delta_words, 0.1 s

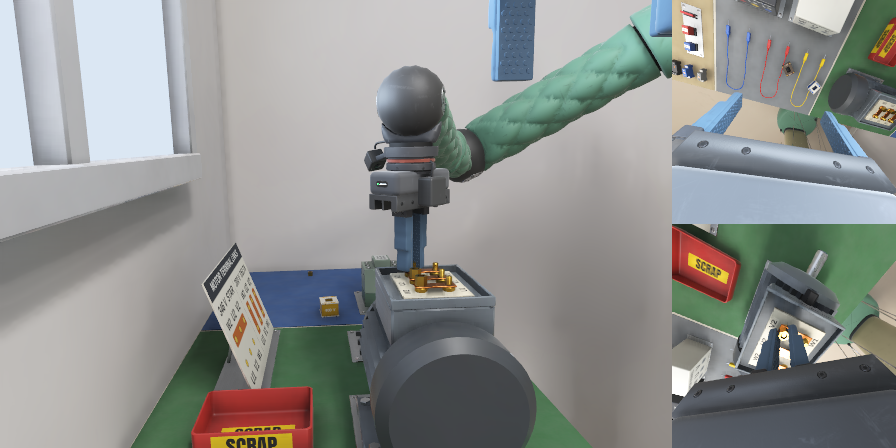R 96 160 648, 0 100 0, 73 0 68, 14. L 104 -42 221, 0 100 0, -11 0 99, 110. Base. Camera 389, 0 16 99, 100 3 0

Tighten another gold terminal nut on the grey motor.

R up 1 tipaway 0 open 15 L right 0 tipaway 0 B500500500
